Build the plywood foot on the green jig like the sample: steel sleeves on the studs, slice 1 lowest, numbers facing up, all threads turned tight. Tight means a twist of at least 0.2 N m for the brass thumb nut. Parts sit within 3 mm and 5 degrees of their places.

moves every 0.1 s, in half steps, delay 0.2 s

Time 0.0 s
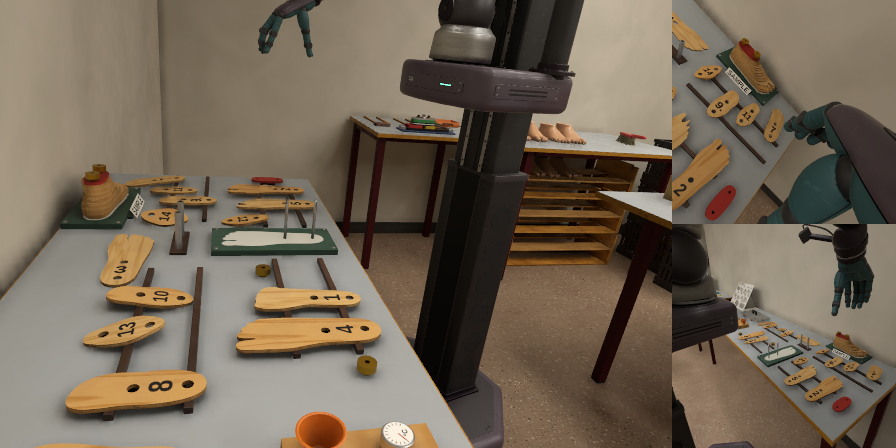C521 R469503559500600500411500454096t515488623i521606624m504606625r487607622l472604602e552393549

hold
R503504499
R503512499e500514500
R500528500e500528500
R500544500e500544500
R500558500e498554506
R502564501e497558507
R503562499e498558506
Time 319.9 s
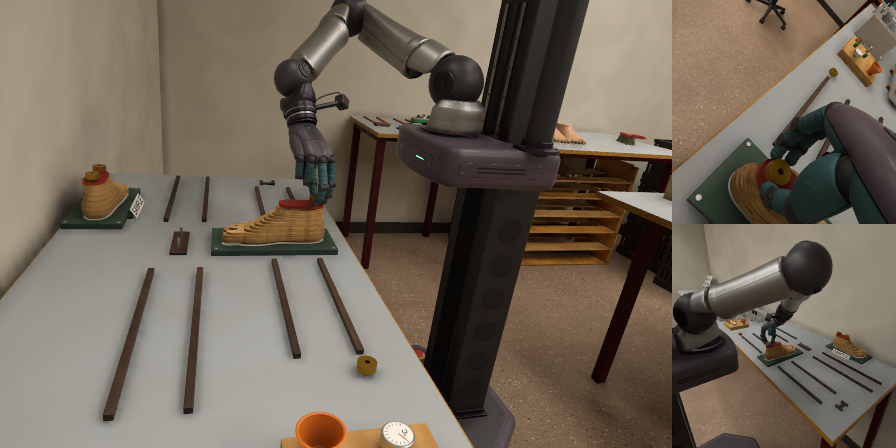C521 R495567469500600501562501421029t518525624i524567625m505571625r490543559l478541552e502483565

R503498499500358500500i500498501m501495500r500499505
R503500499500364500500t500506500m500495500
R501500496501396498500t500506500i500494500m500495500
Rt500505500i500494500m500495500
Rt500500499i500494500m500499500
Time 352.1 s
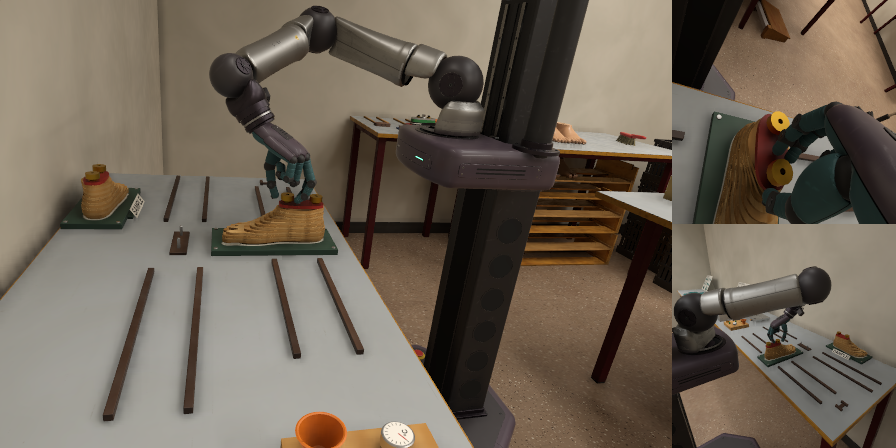C521 R481567466500600499600500504032t515524624i524571625m506571626r490541562l478539557e484491538

R500496500502344501500r500500502e508406381
R500496500502344501500r500500502l501500502e521398397
R501496503502344501500l500500501e529408421
R501498503502344501500r500500501
R501498503502344501500
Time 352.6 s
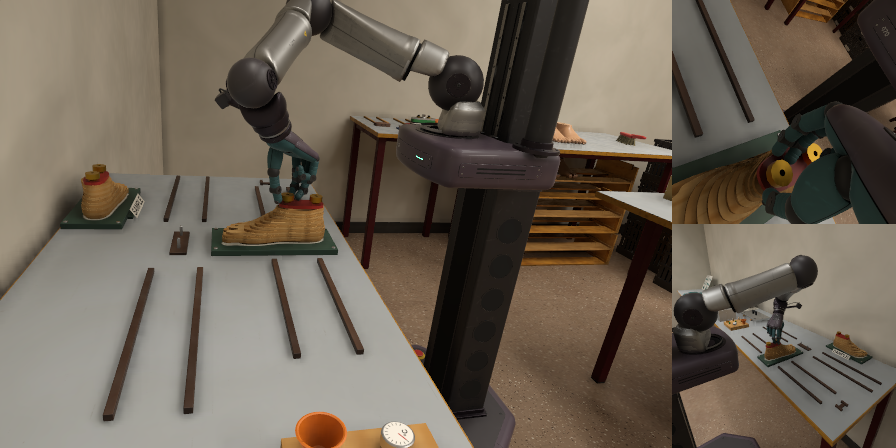C521 R481567466500600499544501590032t515524624i524570625m506570626r490541565l479539559e484476517

R501498503502344501500
R502496501502344501500
R502496501502346501500e532456560
R504498501500346500500
R504498501500346500500
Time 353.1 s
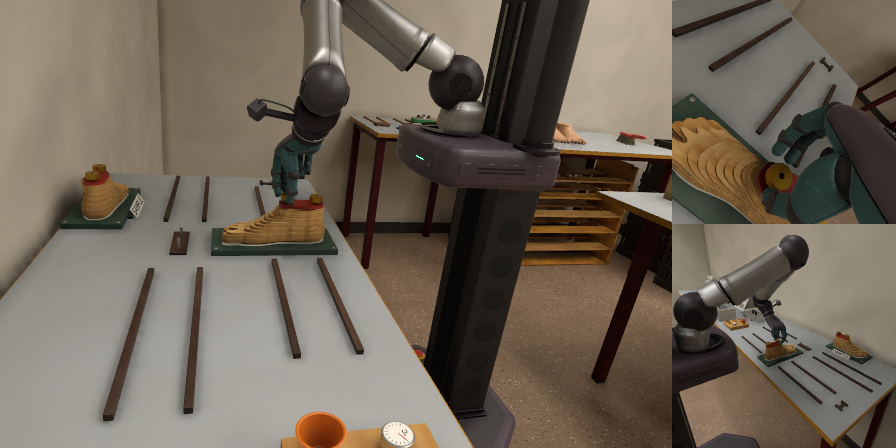C521 R481567466500600500442500581032t515524624i524570625m506570626r490541566l478539560e490465518

R504498501500344500500e560464626
R504498501499344502500
R504498501499346502500e581476634
R505498504499352502500
R503498503497360501500
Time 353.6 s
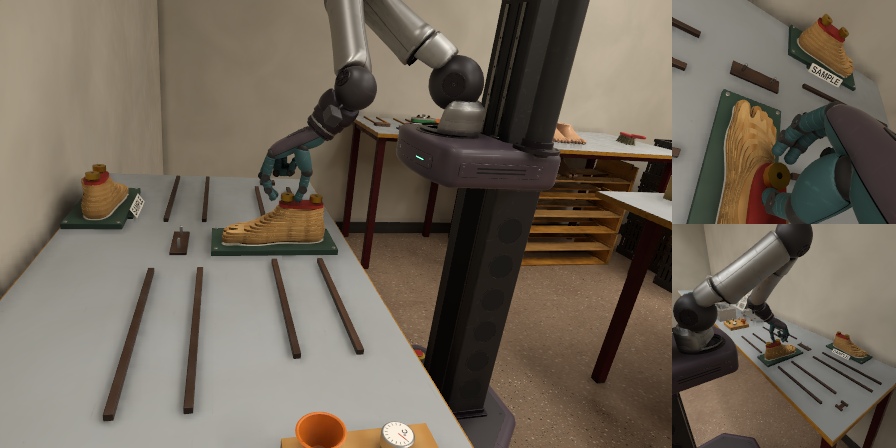C521 R481567465501600500401501488032t515523625i524570625m506570626r490541566l478539560e502458541

R503498503497368501500
R497496501496374500500
R496492499496376500500e525426385
R496490500496370500500e498456390
R499492504498360499500
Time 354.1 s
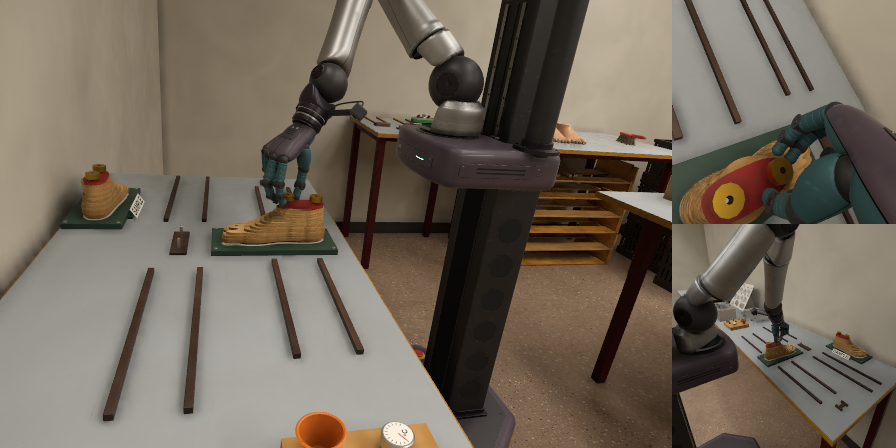C521 R482568466500600501452501412032t515524624i524570625m506570626r490541566l478539560e514445538

R501496509501352498500
R501498509503348499500t500505500i500495500m500494500
R499500508503346499500
R500500506503354499500t500505500m500494500
R499500504503394499500t500505500i500495500m500494500
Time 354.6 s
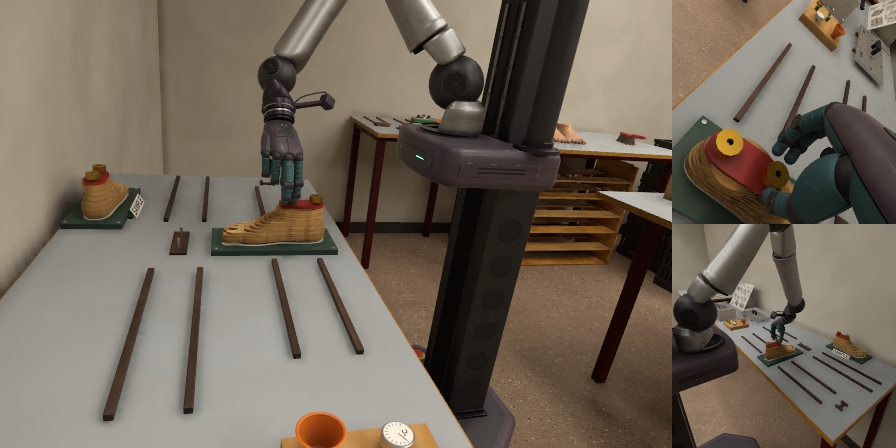C521 R481567465499600499547500412027t515526625i524568625m506568626r490541566l478539560e505447524

R497500501501440498500t500499500i500495500m500499500
Ri500495500
R499500502500492500500t500505498i499499499m500496498
Rt501514496i499495498m500492497r500500498l501500498
Rt501520494i498492497m500489496r500500497l501500497
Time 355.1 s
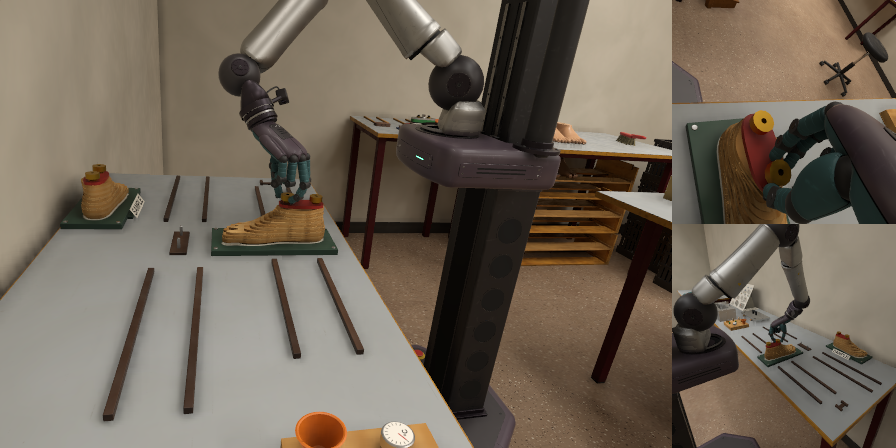C521 R481567466500600500587500451021t515527625i524563626m506565626r490541566l478539560e499453519

Rt501520494i498490497m500488495
R500498500500516500500r500500497l501500497e506494500
R500498500500542500500t501515496i499491498m499489496r500500497
R500498500500576500500t501512497i499493498m499491497l500500498
R500498500499610502500r500500497l500500498
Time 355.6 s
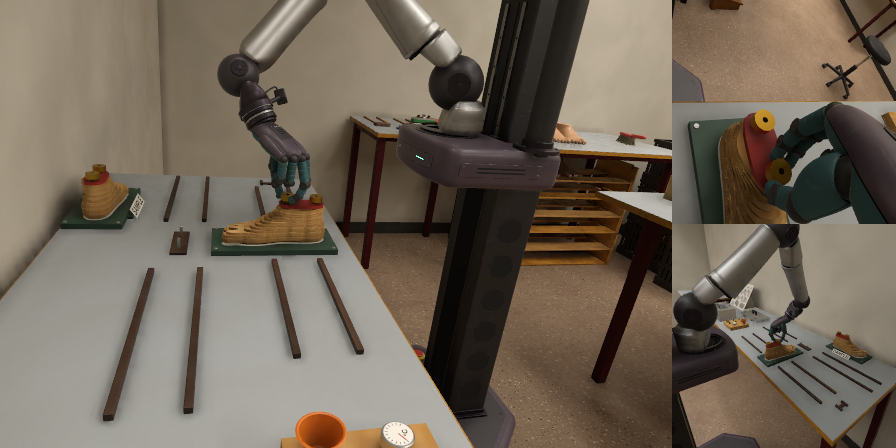C521 R481567466500600500586500449017t515531624i524563625m507564626r490540562l479539556e500452519

R499498502499632502500l500500498
R499498502499646502500t500514496r500501497l500501498
R497498501498648499500e560462549
R497498501498644499500
R499500502500640500500t500518494i499493498m500493497r500501499l500501499
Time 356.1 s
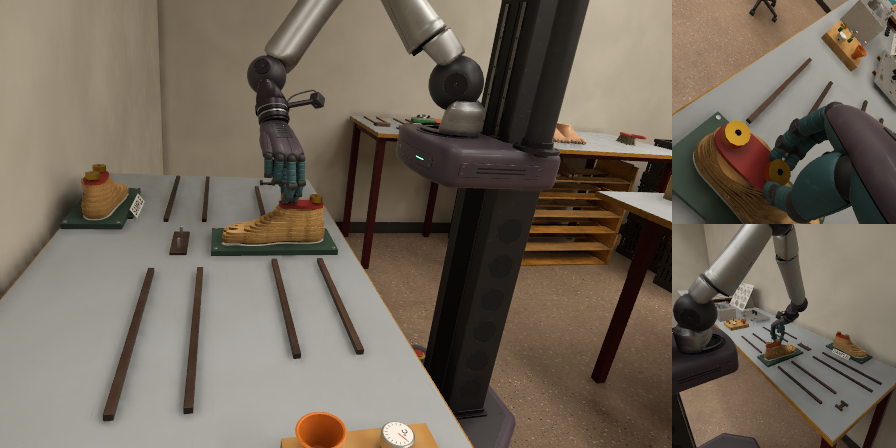C521 R481567465500600500524500403018t516529624i524562625m506562625r490541558l479540553e511444528

R502502505503632499500t500521493e501548618
R502500507503626499500t500523492r500501499l500501499e479566603
R500498504502630501500t501522493i498493498m500493497r499501499l500501499
R497498501501638503500t502520494m500491496
R497498501499646504500
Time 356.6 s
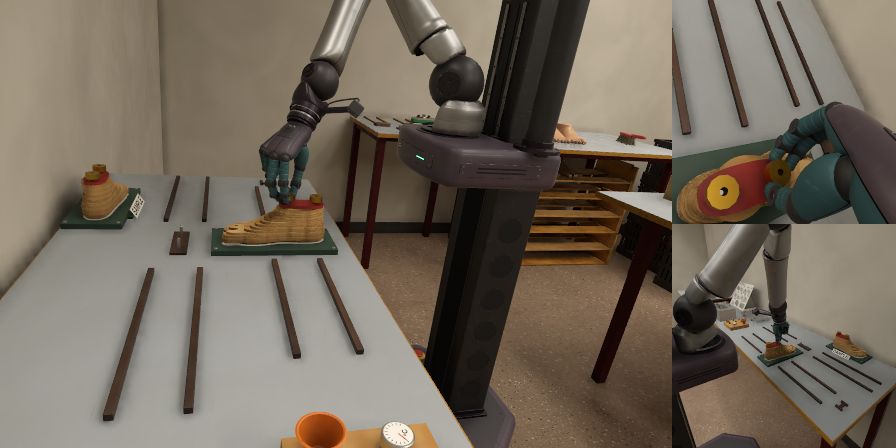C521 R481567466502600501436502423017t515530624i525563625m506562625r490542557l478541551e512450545

R497498501500650504500e417540399
R497498501501652503500
R499498502503652503500
R499498502504652501500e441544382
R500500500504652501500m500494498
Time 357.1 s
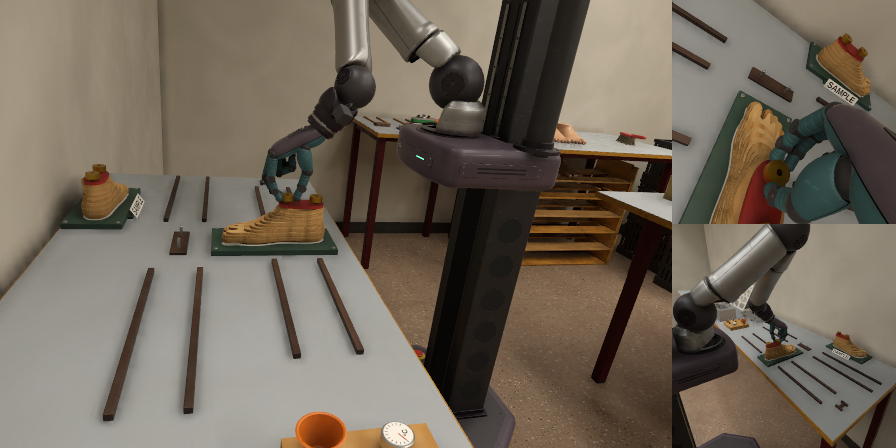C521 R481567466501600499401501514017t515529625i524562625m506561625r490542556l478542551e497458529

R499500502502652501500
R499500502502652501500e464550439
R499500502502652501500
R499500502503652499500
R499500502503652499500
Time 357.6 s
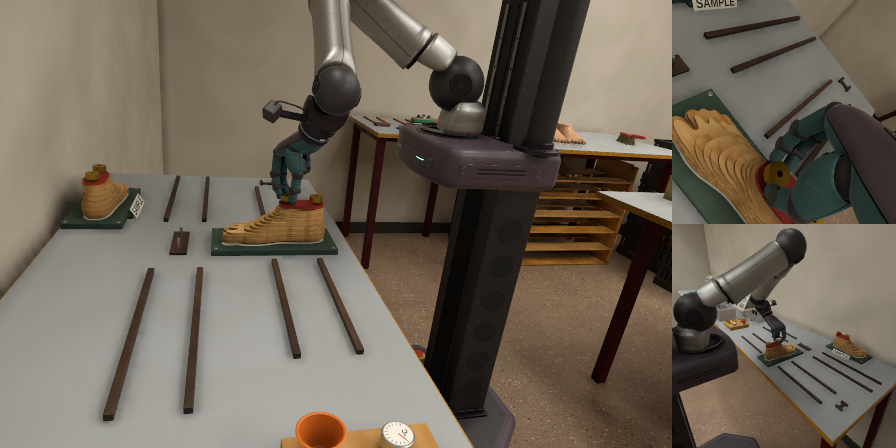C521 R481567466500600499462501593018t514528625i523561625m506561625r490542556l478542551e489467514

R499500502500652500500e482538519
R499500502500652500500
R499500502500652500500e488536564
R499500502500652500500t505522493i499494498m499492497
R499500502500652500500
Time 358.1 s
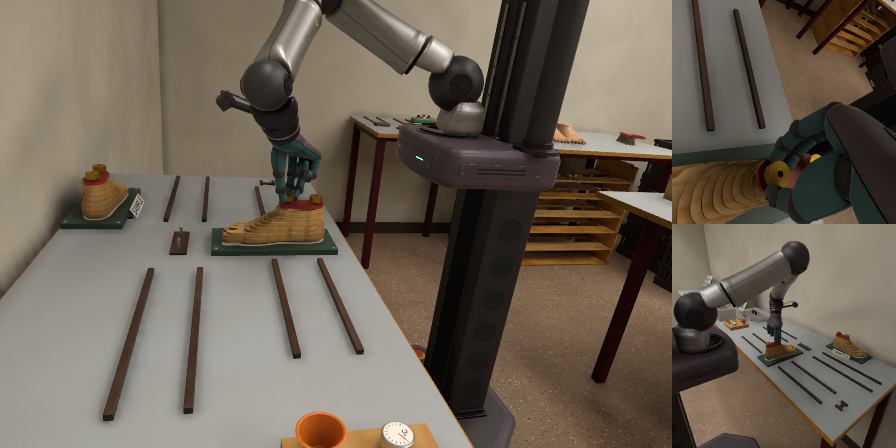C521 R481567466500600500561500579017t513529624i523561625m506562625r490542556l478542551e486473517

R497500501500654500500e517518612
R497500501498654499500e521546644
R497500501498654499500e532566665
R497500501497654501500e549560665
R497500501497654501500e567526646
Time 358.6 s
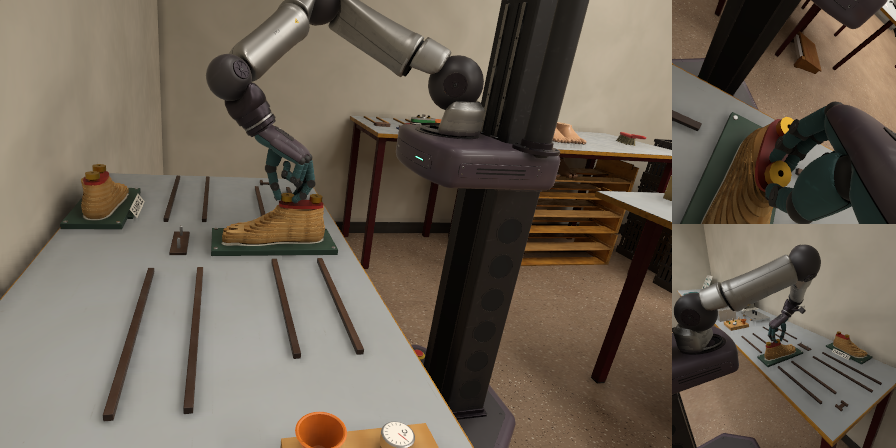C521 R482567466500600501599500488017t513529624i524561625m505562626r490542556l478542551e488479540

R497500501497652501500e579498623
R497500501497616501500e565490587
R497500501497570501500
Rt505520493i499491497m500489495
hold
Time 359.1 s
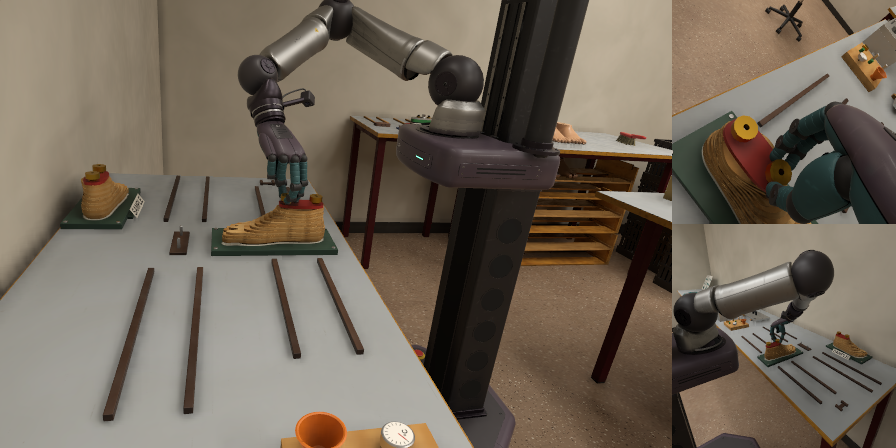C521 R482567466501600501547501412017t514531624i524563625m505563626r490542556l478542551e500481562

hold
hold
R500500500499494502500t502512497i499495499m500494498
R500500500499478502500t500502500i500499500m500499500
R500500500499438502500t500498500i500502500m500502500
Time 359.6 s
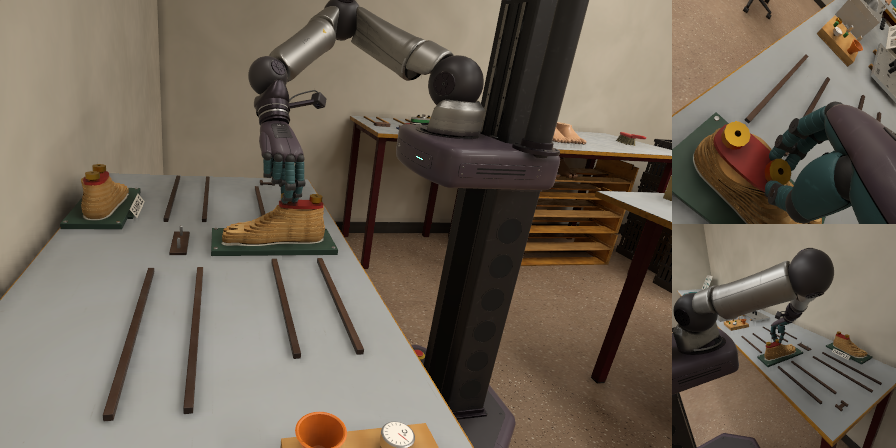C521 R481567466501600500540500408017t515531624i525563625m505563626r490542556l478542551e501481563

R498500499499396502500t500496500i500504500m500503500
R498500499499366502500t500494500i500506500m500506500r500499501l500499501
R498500499500352500500t500494500i499505500m501506499r500499504l500500503
R500500500500346500500t500497500m501504499l500499504
R500500500500344500500r500499507l501497504
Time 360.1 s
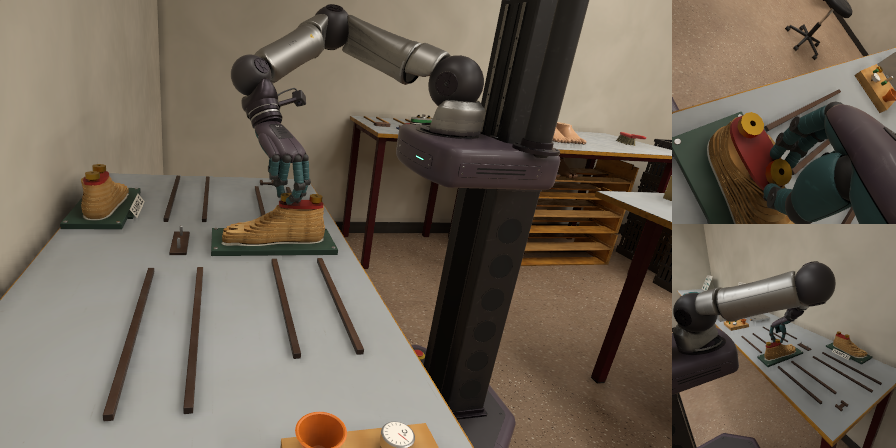C521 R481567466500600500582500443027t515526624i525568626m505568626r490542557l478541551e491490553

R500500500500344500500m501499500l501498505e451516378
R500498500502344501500r500499505e467480376
R501500498502344501500r500500502e488428371
R499498497502344501500r500500502l501500502e507400378
R500498500502342501500e523390391
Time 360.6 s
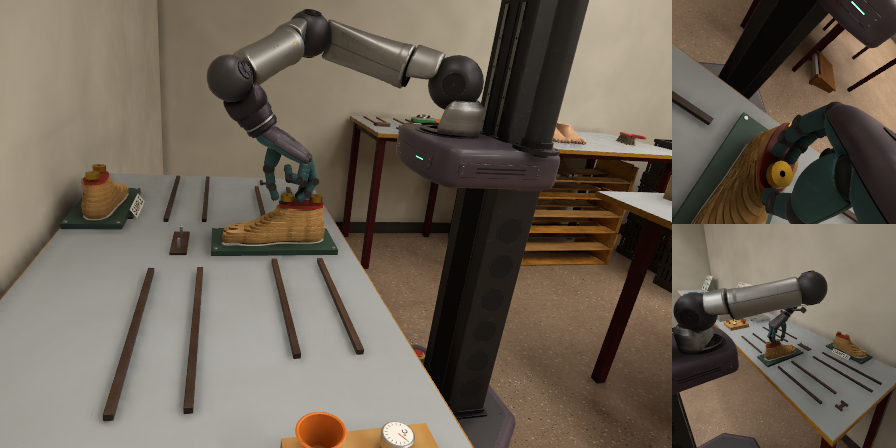C521 R481567466500600499590501544031t515524624i524570626m507570625r490540565l478539558e482489529

R499496502502344501500
R499496502502344501500
R499498502502344501500
R502498501502344501500
R502498501502344501500
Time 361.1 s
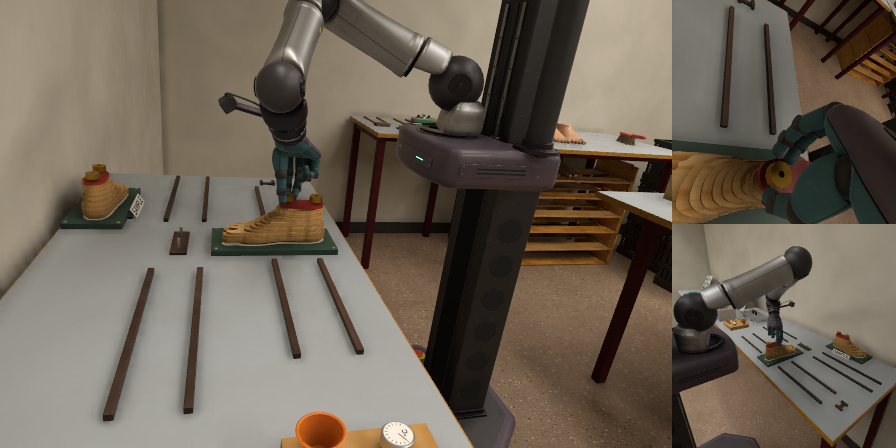C521 R481567466500600499503501600031t515524624i524570626m507570625r490540566l479539560e486472515

R502498501500346500500e532454560
R502498501500346500500
R504498501500346500500e546462608
R504498501499344502500
R506498502499344502500e572472640
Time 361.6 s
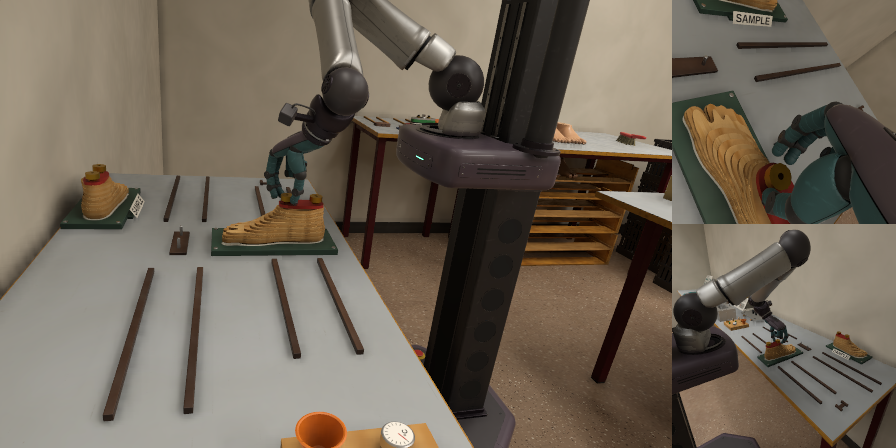C521 R480567466501600500414501550031t515523624i524570626m507570625r490540566l479539560e493463527

R506498502499346502500
R506496502499354502500e585470608
R503496503497362501500
R501498503497372501500
R497496501496378500500
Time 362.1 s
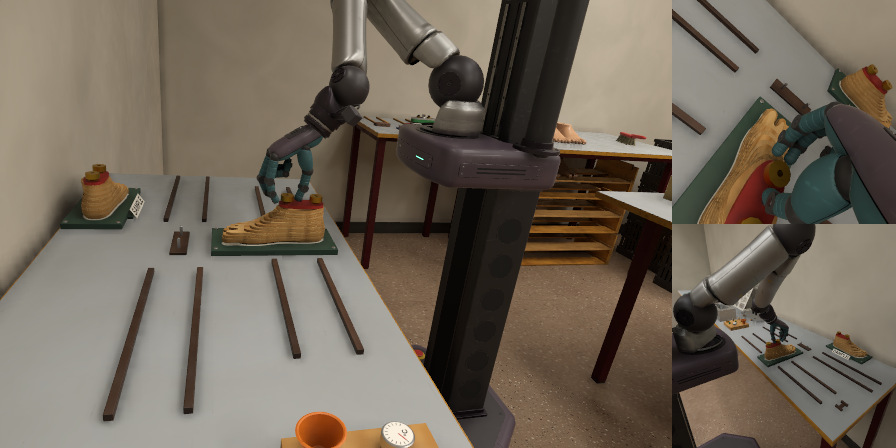C521 R481567466501600501413501450031t515523624i524570626m507570625r490540566l479539560e507456549

R496494499496382500500e532416379
R494492500496376500500
R495494502498364499500
R500496506500354500500e454516426
R501498509503348499500i500496500m500497500
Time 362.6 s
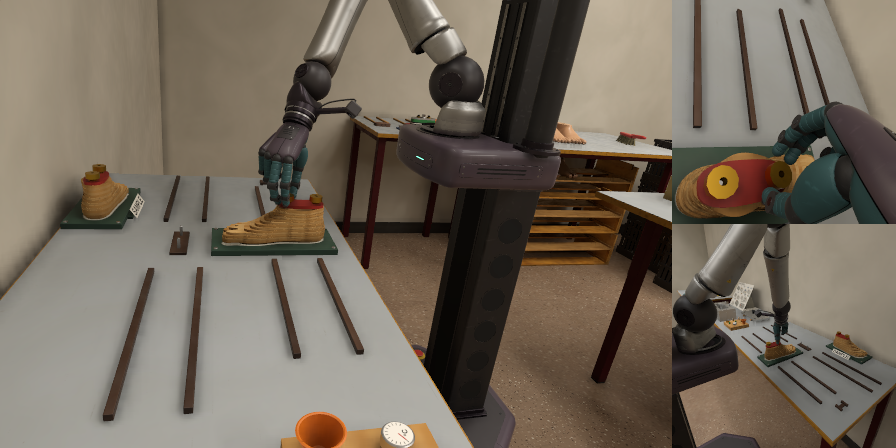C521 R481567465499600500482500402031t515523624i524570626m507570625r490540566l479539560e513443531

R501498509503346499500i500494500m500495500
R500498506503348499500
R498500506503384499500i500494500m500495500
R497500501501432498500i500494500m500495500
Rt500501500i500498500m500499500
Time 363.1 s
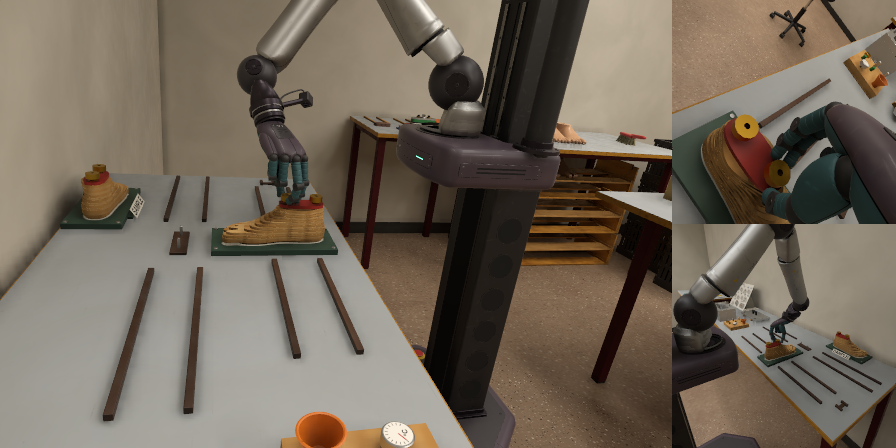C521 R482567466499600500576500435026t515523624i524565626m507565625r490540566l479539560e501451520

Rt501507499i499497499m500498499r500500499l500500499
R499498502500498500500t501516496i498493497m499494497r500500497l500500498
R499498502t502525492i498487495m499489495l501500497
Rt502524491i498486494m499487494r500500497
R499498502500512500500t502524491i498485494m500486494r500500497l501501497
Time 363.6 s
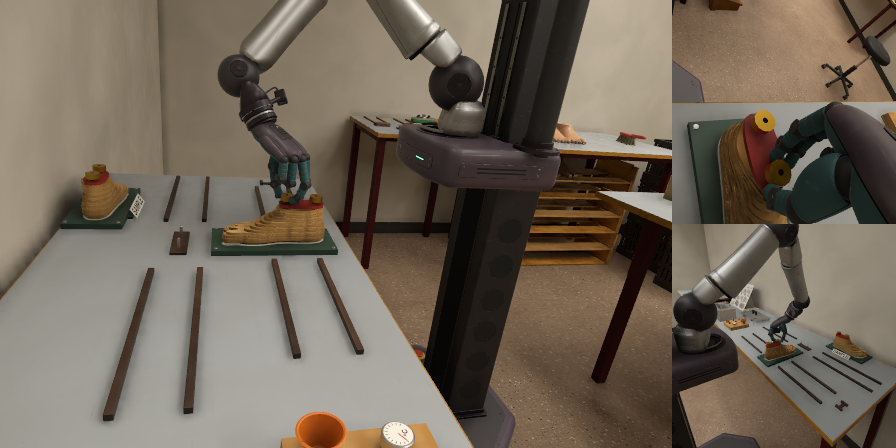C521 R481567466500600500588500452018t515529623i523563626m506563625r490540565l479539558e500453518

R499498502500536500500i498485495r500500497
R500498500499568502500r500500497l500500498e527474524
R500498500499604502500r500500497l500500498
R499498502499630502500
R497498501500644500500t504524491r500501497l500501498
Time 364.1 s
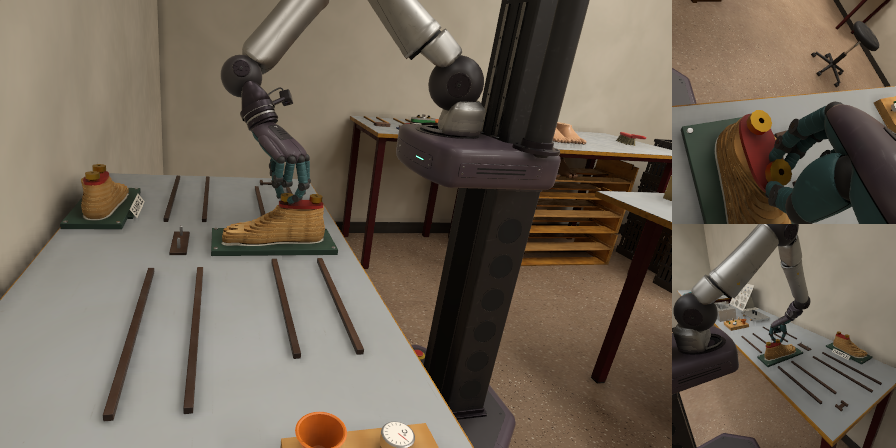C521 R481567466500600500576500435017t515530623i525561625m507563625r490540561l479540555e503449521

R497498501500646500500
R497498501500644500500
R497500501500640500500m499489495r500501498l500501499
R500500504502632501500e507546625
R502500507503626499500e484570618
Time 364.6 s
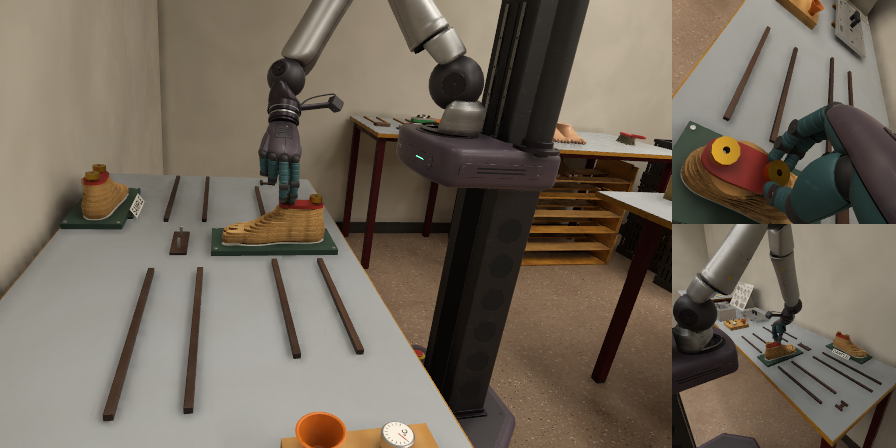C521 R481567465500600500489500401017t517529624i525560625m507560624r490541557l478541552e513443533

R500498506502628501500t501527490i497488495m499491496r500502499l500501499e461578584
R499498504499636502500
R499496504499644504500
R499498502499648504500e416544412
R497498501501650503500
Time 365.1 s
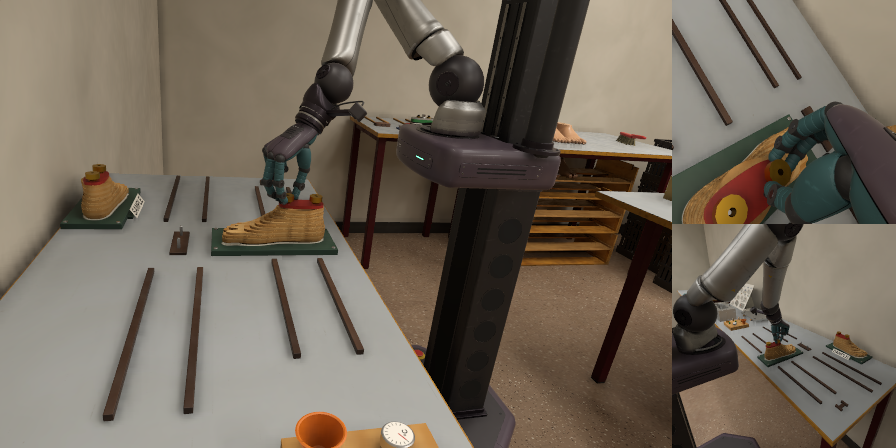C521 R481567466502600501415502448016t516530623i524561625m505561624r490543556l478542551e506455545

R499498502501650503500e425540372
R499498502504650501500
R499498502504652501500
R499498502504652501500e456548410
R501498503504652501500
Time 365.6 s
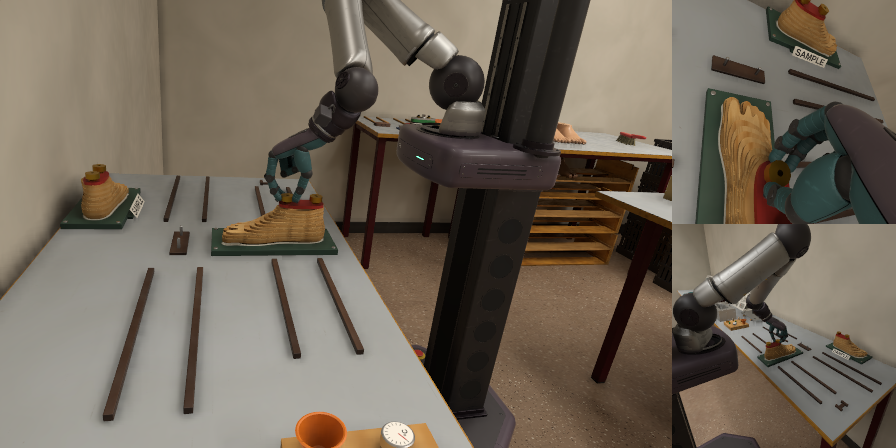C521 R481567466501600499417501555017t516529624i524560625m505560624r490543556l478542551e492462523

R501498503502650501500
R501498503502650501500
R499498502500650500500e478544496
R499498502501652498500
R499498502501652498500
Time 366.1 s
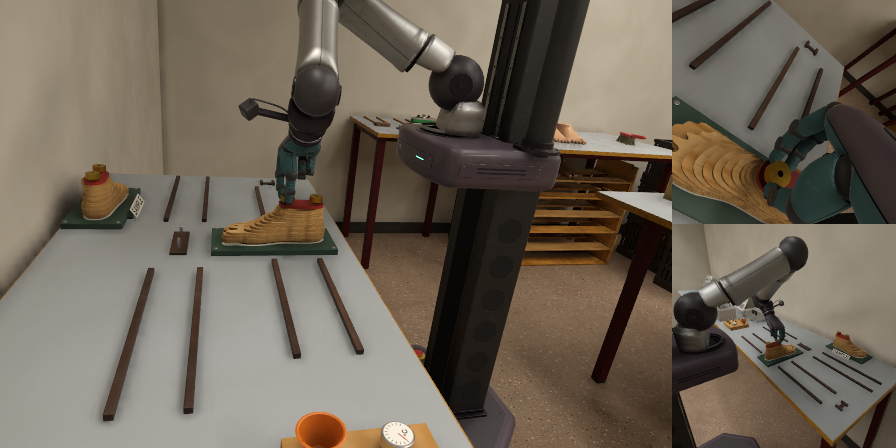C521 R481567466500600500495500600017t515529624i524560625m505561624r490543556l478542551e487471514

R499500502501652498500e491530550
R499498502500652500500e496528571
R499498502500652500500
R499498502500652500500e515512600
R500500500500652500500e522522620
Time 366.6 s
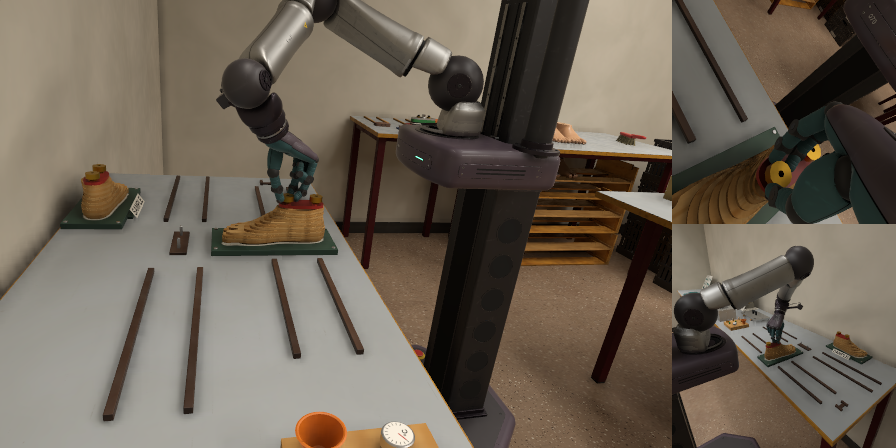C521 R481567466500600500583500555017t514529624i524560625m505561625r490543556l478542551e485477524

R498500499500652500500m501488495e531542645
R498500499497652501500e544552657
R496498499497624501500e544542629
R496498499497580501500t510525491m499486494
Rt513525491i497489496m498485493
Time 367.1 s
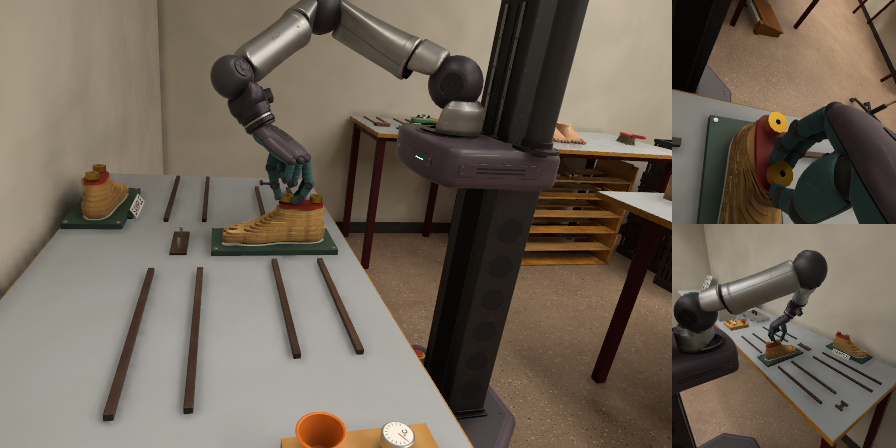C521 R482567466500600501590500457016t509530623i524559624m507564625r490543556l478542551e491483550

hold
Rt514525491m498484493
R496498499
R496498499499508502500
R494498498499526502500
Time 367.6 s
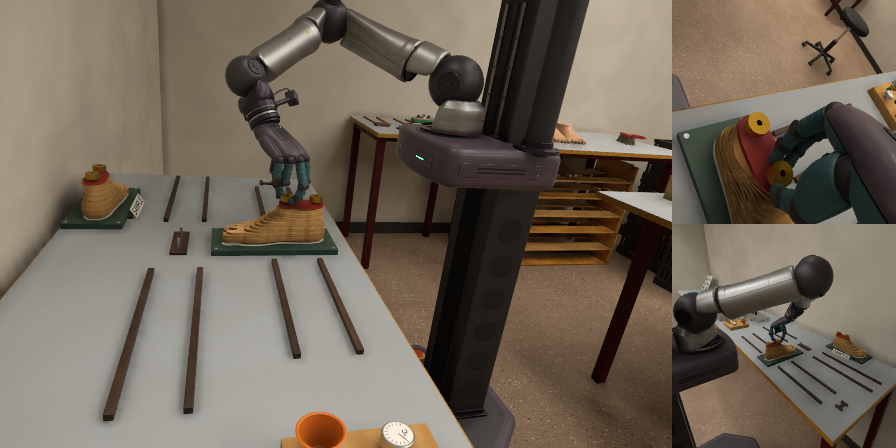C521 R482567466501600501577500437017t511530623i524560625m507564625r490543556l478542551e493484554

R494500498499546502500e523498535
R494498498499560504500e533498547
R493498497499564504500t502522491m499483492
R491498496499548504500t497519492i498489496m499480491
Rt494516494m498483494
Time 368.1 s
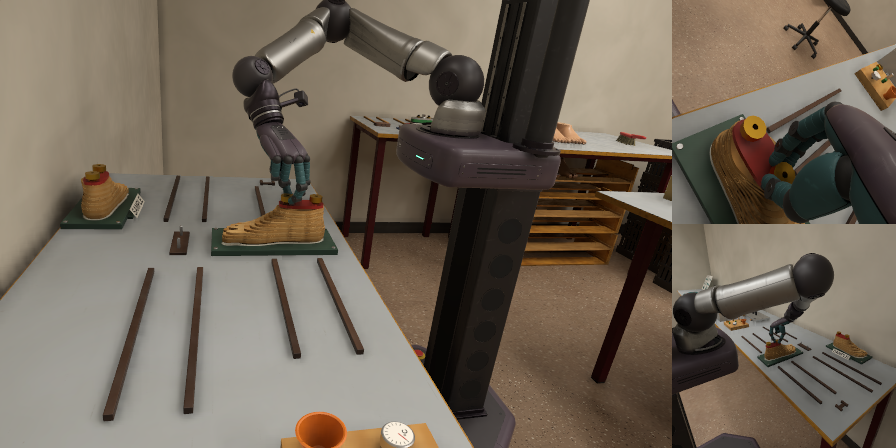C521 R483567466501600501561500421006t524539621i523556624m507564625r490543556l478542551e498483560

Rt494510496i499490496
Rt493511496i499490496
Ri498489497m499483493
Rt495511495i498489496
Rt495508497i498492497m500486494r500499501l501499501
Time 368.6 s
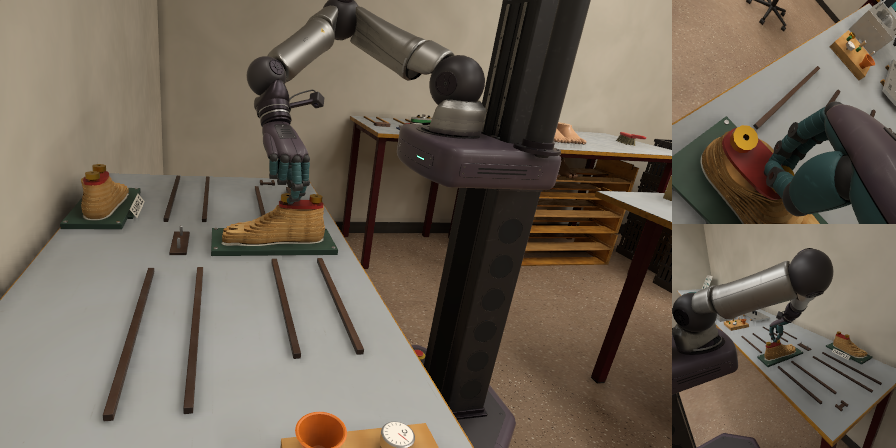C521 R483567466502600500548500412000t525545619i523555624m505562626r490543556l478542551e500481562

Rt492495502i500502500m500495497l501498503
Rt490482505i501512501m500505499r500496506l501498505
Rt490479505i501515501m501508499r500498509l500498505
Rt488476505m501508499
Rt487480502
Rt495493500m500501500r500500502l500500502
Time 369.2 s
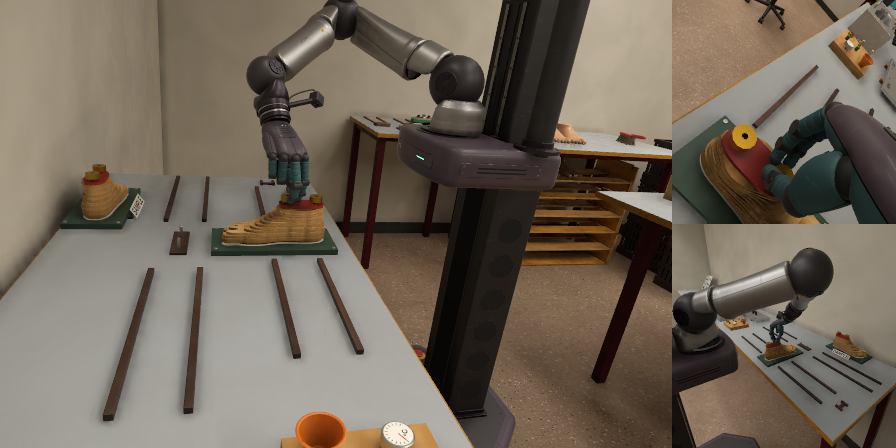C521 R482567466501600500547500412022t520530624i524566625m506568625r490540563l478540556e500481562

Rt500501500
Rt502505500
Rt502504500l501500502
hold
hold
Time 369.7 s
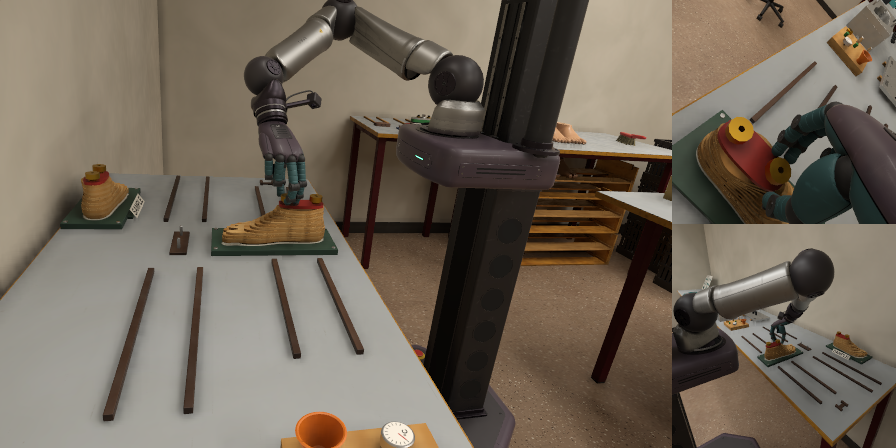C521 R481567466500600500547500412033t514522625i524570626m507570625r490540566l478539558e500481562

hold
hold
R501500498
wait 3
R503498499500492500500
R501498498500480500500
R501498498500444500500
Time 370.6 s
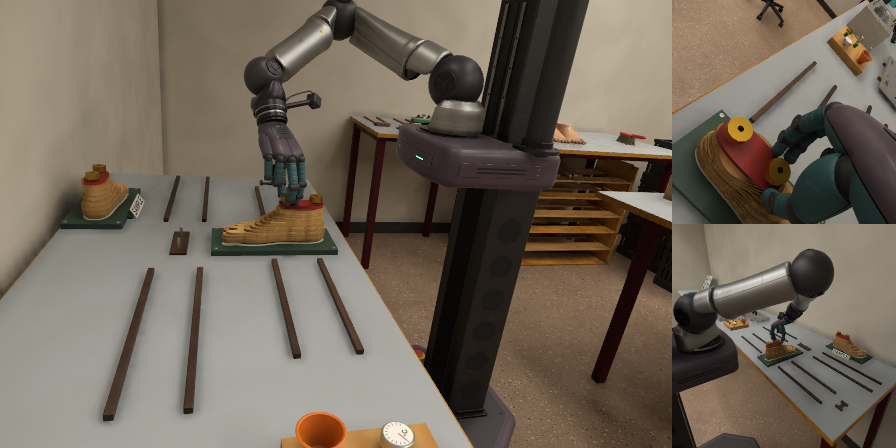C521 R481567466500600500547500412032t514523625i524570626m507570625r490540566l479539560e499482562

R501500498500408500500
R503500499500380500500
R503498499500366500500
R504498500500362500500
R504498500501360498500t501505500i500494500m500495500
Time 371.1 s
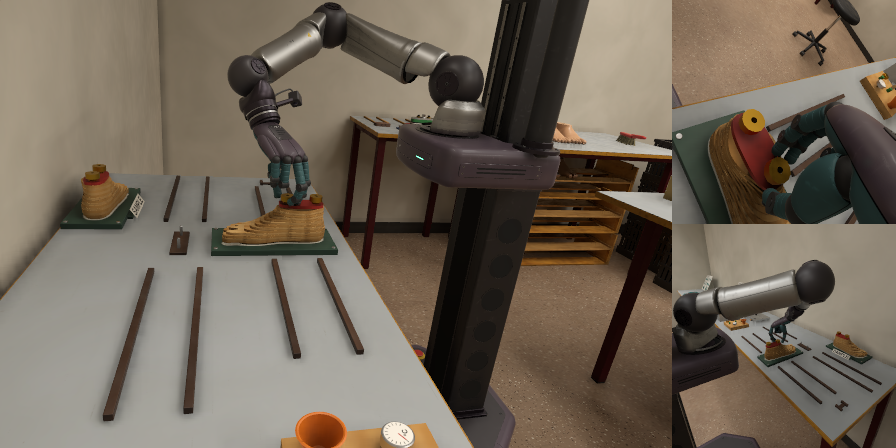C521 R481568465499600500584500446032t514523625i524570626m507570625r490540566l479539560e490489551

R504498500503360499500e456516388
R502498501503368499500t500505500i500494500m500495500
R502498501502404501500t500505500i500494500m500495500
R502496501502444501500t500502500i500494500m500495500
Rt500505499i499496499m500498499
